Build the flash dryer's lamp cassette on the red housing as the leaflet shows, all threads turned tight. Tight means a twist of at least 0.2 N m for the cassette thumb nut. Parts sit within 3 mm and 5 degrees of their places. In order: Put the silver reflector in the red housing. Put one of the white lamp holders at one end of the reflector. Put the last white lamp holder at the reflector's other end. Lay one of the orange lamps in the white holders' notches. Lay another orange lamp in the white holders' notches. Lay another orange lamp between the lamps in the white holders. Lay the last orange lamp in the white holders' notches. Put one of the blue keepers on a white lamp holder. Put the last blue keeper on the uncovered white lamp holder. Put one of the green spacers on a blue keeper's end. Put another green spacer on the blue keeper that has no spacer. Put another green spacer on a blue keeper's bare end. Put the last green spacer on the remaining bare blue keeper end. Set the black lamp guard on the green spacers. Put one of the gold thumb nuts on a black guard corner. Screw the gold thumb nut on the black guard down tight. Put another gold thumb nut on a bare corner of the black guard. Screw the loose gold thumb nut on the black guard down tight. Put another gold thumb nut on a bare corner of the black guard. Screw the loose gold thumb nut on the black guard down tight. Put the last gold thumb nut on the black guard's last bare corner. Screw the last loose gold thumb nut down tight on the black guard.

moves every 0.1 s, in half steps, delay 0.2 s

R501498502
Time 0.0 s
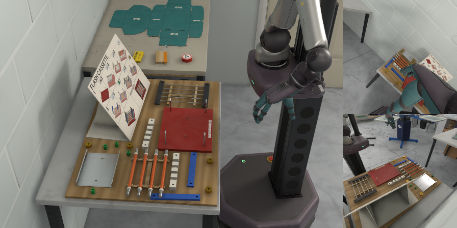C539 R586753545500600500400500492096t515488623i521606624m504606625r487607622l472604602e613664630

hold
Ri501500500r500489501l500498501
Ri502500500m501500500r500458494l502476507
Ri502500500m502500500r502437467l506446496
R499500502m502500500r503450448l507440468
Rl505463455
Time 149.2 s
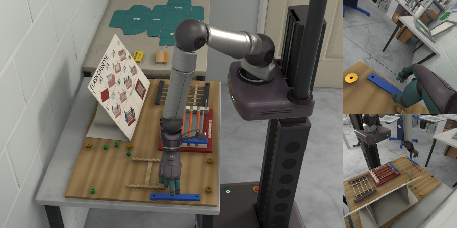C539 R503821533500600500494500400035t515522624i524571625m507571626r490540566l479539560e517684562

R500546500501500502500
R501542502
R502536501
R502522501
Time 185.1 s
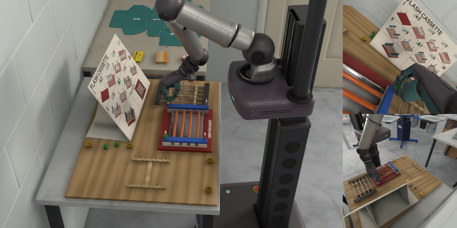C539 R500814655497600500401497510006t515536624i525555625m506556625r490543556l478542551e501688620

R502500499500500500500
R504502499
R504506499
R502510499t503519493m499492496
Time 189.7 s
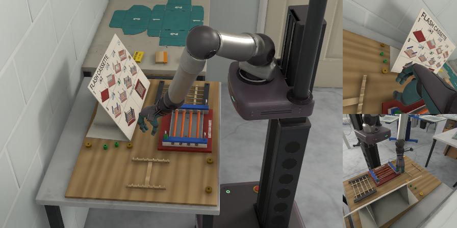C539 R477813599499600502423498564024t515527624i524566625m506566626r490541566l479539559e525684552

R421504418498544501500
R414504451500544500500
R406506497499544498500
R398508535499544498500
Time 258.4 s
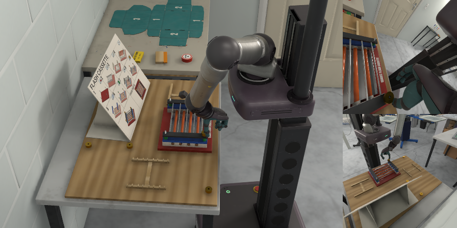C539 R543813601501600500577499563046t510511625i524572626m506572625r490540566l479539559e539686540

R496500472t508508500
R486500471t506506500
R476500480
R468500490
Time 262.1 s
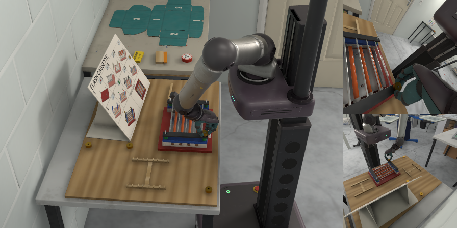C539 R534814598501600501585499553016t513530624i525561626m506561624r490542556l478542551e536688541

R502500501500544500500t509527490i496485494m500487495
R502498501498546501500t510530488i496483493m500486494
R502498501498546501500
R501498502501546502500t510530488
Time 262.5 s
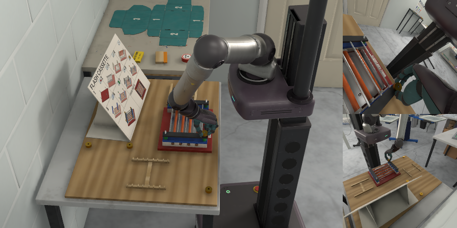C539 R534814598501600501595499530016t511530624i524561625m506561625r490543556l478542551e530688545

R501500502501544502500t511530488
R501500502500544500500
R501498502500536500500
R501498502500528500500
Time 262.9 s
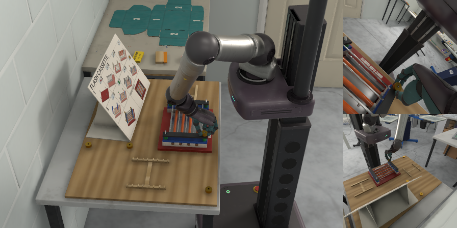C539 R534814598501600501600499504016t511530624i525560625m507561625r490543556l478542551e524688550

R501498502500520500500t512530488i496483493
R501500502498518501500
R502500501498516501500
R502498501501516502500
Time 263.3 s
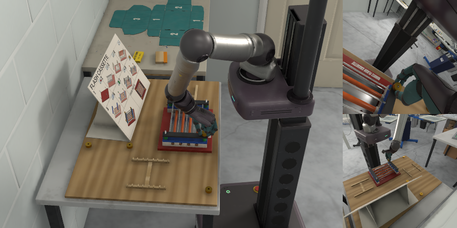C539 R534814598501600501599499486016t511530624i525560625m507561625r490543556l478542551e520688554

R502498501501516502500t513531487i496482492
R501498502500516500500
R501500504500516500500
R501500504500516500500
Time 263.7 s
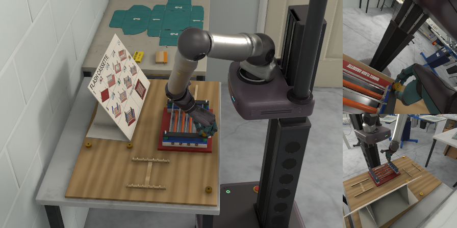C539 R534814597500600501597500478016t512530624i525560625m507561625r490543556l478542551e519688556

R501498504500516500500
R501498504500516500500
R503498503500524500500t514531487
R503500503501534502500
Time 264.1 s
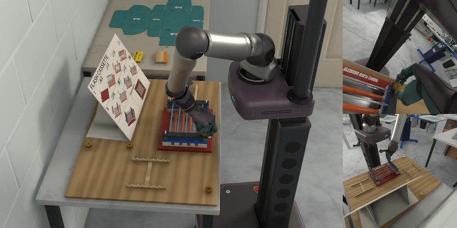C539 R534814597501600500595499469016t512530624i525560625m507561625r490543556l478542551e517688558

R503498503501542502500
R503498503500544500500t515532487
R501498504500536500500
R501500504500528500500
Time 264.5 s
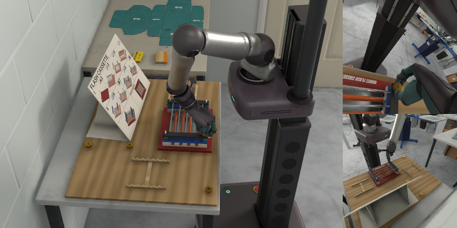C539 R534814597500600501589500454016t512530624i525560625m507561625r490543556l478542551e515688562

R503500503500520500500t516532486i495481492
R503498503500518500500
R503498503500518500500
R503500503500518500500
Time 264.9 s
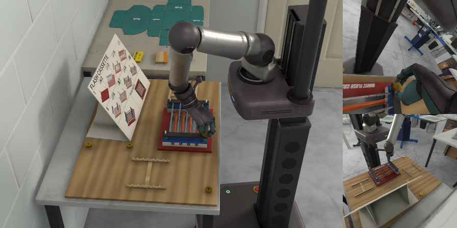C539 R533814597501600500580500440016t512530624i525560625m507561625r490543556l478542551e512688566

R503500503500518500500
R503500503500516500500t517532486i497481492
R503498503500516500500
R502500501500498500500
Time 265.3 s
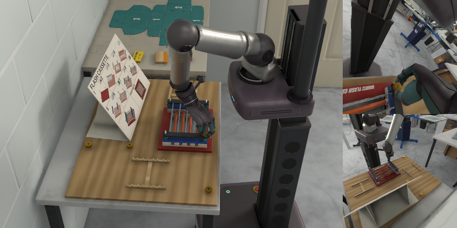C539 R533814597501600500574500433016t512530624i523561625m507561625r490543556l478542551e511687568

hold
hold
hold
hold
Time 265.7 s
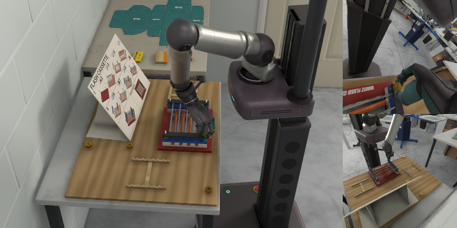C539 R533814597501600500573499431016t513530624i523561625m507561625r490543556l478542551e510687569

R503500503500510500500
R503500503500518500500
R503500503500524500500t517532485
R503500503500526500500
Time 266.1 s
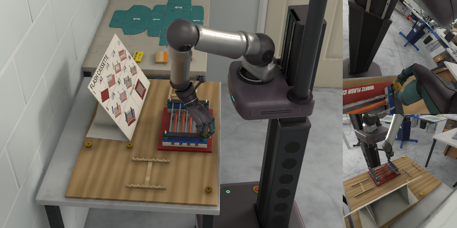C539 R533814597501600500572500431016t513530624i523561625m507561625r490543556l478542551e510687568

R503500503500526500500
R503500503500526500500
R503500503500522500500
R503498503500516500500
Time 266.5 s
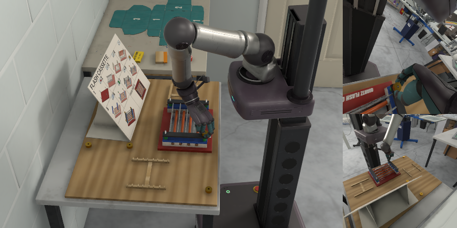C539 R533814597501600500562500422017t513530624i523561625m507561625r490543556l478542551e509687571

R503498503500512500500
R503500503500512500500
R503500503500512500500
R503500503500512500500
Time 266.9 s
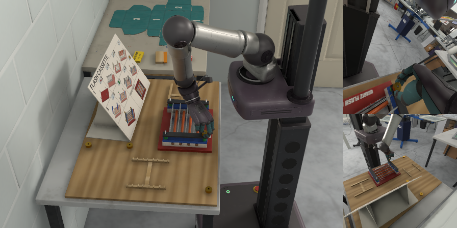C539 R533814597501600500556499417017t513530624i523561625m507561625r490543556l478542551e508687574

R503500503501510502500
R503500503501510502500
R503500503500510500500
R503500503500512500500
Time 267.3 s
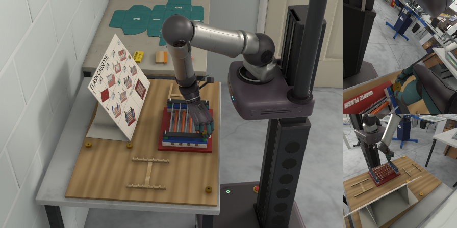C539 R533814597501600500552500415017t513530624i523561625m507561625r490543556l478542551e507687575

R505500503500512500500
R505498505500510500500i497479491m498488495
R505498505500508500500
Rm499490496
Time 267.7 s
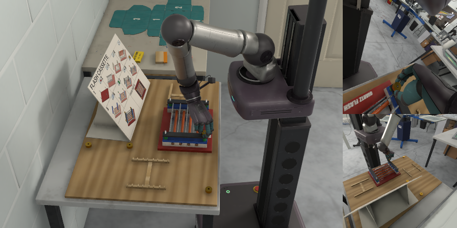C539 R533814597501600500548500412016t513530624i523561625m507560625r490543556l478542551e507687576

Ri495478491m500495498
hold
hold
R507500502502510499500
R507500502502518499500
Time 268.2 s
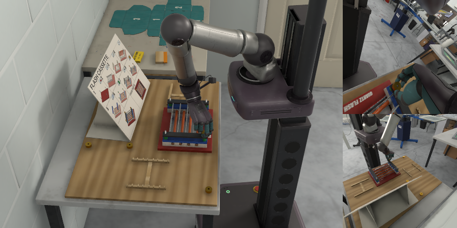C539 R533814597500600500546500411015t513531623i523563626m504557624r490543556l478542551e506687577

R507500502502524499500
R507500502500526500500
R507500502500522500500
R507500502500516500500
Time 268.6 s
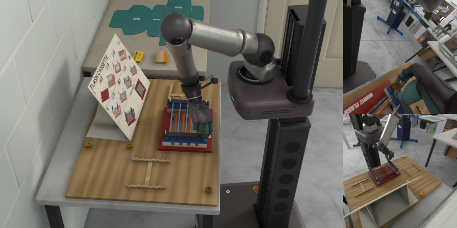C539 R533814597501600501539500408015t513530624i523563626m504558624r490543556l478542551e506687578

R502500501500512500500t506529488i497477490
R499500502500510500500t494518493m501492496
R496498507500510500500t489503500i500487494m501491494
R496498509500510500500i500487495
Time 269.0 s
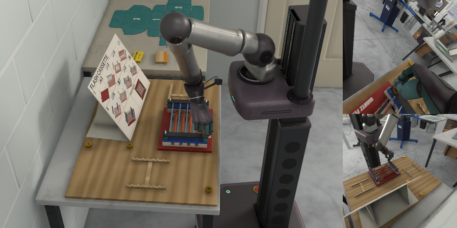C539 R534814597501600500530500405000t530555614i521557624m504556624r490543556l478542551e505687581

R496498509501510502500t490503499
R498498509502508501500t490507498i498484494m500488494
Ri498483494m500487494
hold
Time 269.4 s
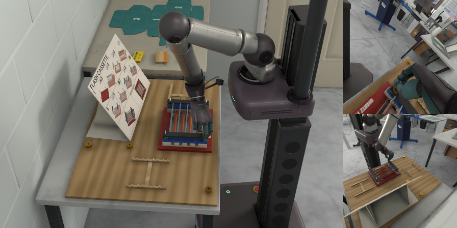C539 R534814597501600500525499403000t529554615i523558625m505557624r490543556l478542551e504688582

Rt490508497i497482493m501486494
R501500502500500500500t490509496i497481493
Rm501486493
Rt490510495i497480492m500486493
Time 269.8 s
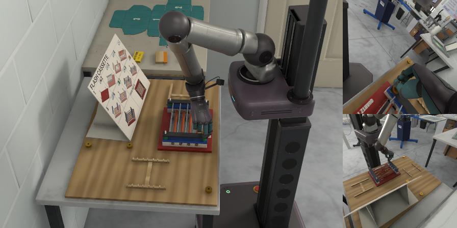C539 R534814597501600500524500403000t530554616i523558626m505556624r490543556l478542551e504687582

R504500507i496480492m499486493
Rt489511495
Rt489507497i497483493m499488494
Rt487502500i496486495m499492496
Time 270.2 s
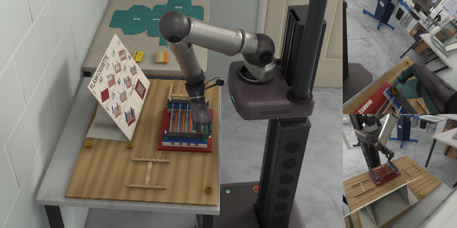C539 R534814596501600500524499403000t530553617i524557626m507554624r490543556l478542551e505687582

R503498510t487497502i497488496m499494497
R505490509t486494504i499490497m499496498
R503484510t487491504i500491497m500497498
R502478508t487491505i499492498m500497499
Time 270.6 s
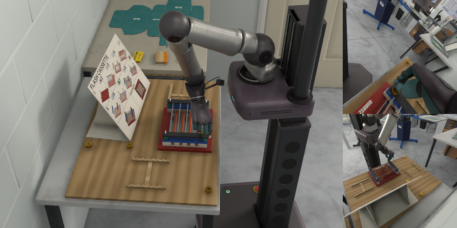C539 R534813596501600500523499403000t529552618i523557627m506554625r490543556l478542551e505687582

R502478508t488491504i499493498m500497499r500499501l500500501
R502484506i499495498r500499502l500499502
Rt497498501r500499503
R500496500r500499503l501499502
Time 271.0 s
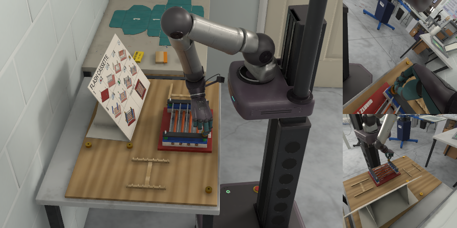C539 R534810597501600500523500403000t517541623i524552626m507555626r490543556l478542552e506684582

Rr500499503l501499502
Ri500499500l501499502
Rr500500502
Rt499496500i500504501m500504501r500500502l500500502
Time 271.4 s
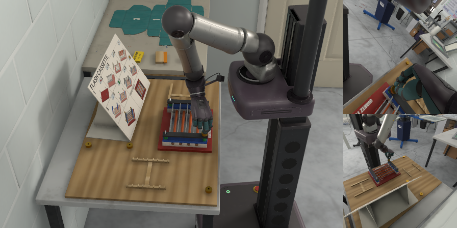C539 R534809597501600500524500403000t516540624i524551625m506553625r490541560l479540555e507683582

Rt499487501i502512501m500513501l500500502
Rt500482501i501521501m500519501r500500502l500499503
Rt500484500i500516500m500516500r500500502
Ri499511499r500500502l500500502
Rr500500502
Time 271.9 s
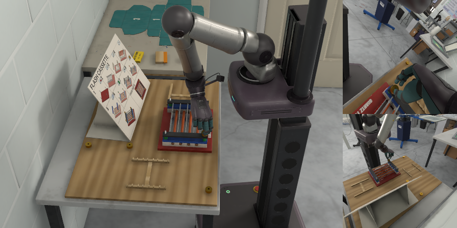C539 R534809597501600500524500403020t515529625i525563626m507565626r490541563l479539557e507683582

Rt500499500
Rr500499501
hold
hold
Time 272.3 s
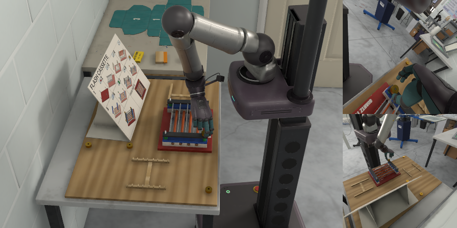C539 R534809597501600500524500403039t515520624i524574625m507574625r490540566l478539559e507683582

R502500501500490500500
R502500501500478500500
R501498502500466500500
R501498502500460500500
R501498502500456500500
R501500504500454500500
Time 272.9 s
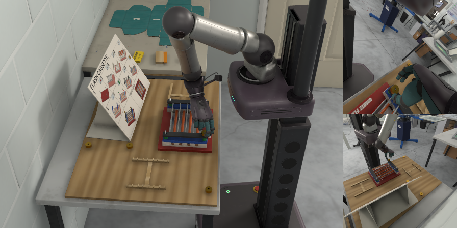C539 R534809597501600500533500406039t515520624i524574625m507574625r490540566l478539559e508682580

R501500504501452502500
R502500501501452502500
R501498502500454500500
R501498502500454500500
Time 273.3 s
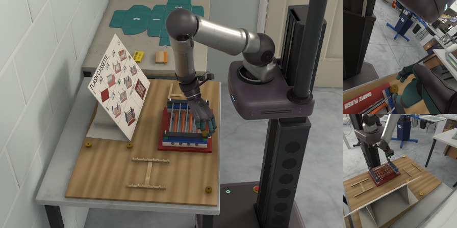C539 R534809597501600501557500418039t515520624i524574625m507574625r490540566l478539559e511682574

R501498502500454500500
R501500502500454500500
R502500501498454501500
R501500502498454501500e524504458
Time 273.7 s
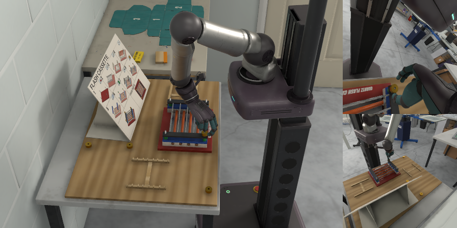C539 R534809597500600501577500436039t515520624i524574625m507574625r490540566l478539559e514682569

R501498502500454500500
R501498502500454500500
R502500501500454500500
R501500504500454500500
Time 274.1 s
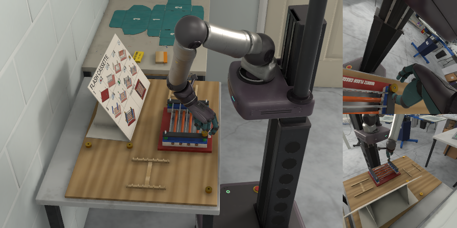C539 R534809597500600500591500459039t515520624i524574625m507574625r490540566l478539559e518682562

R501500504500452500500
R501498502500452500500
R501498502500454500500
R502498501500454500500
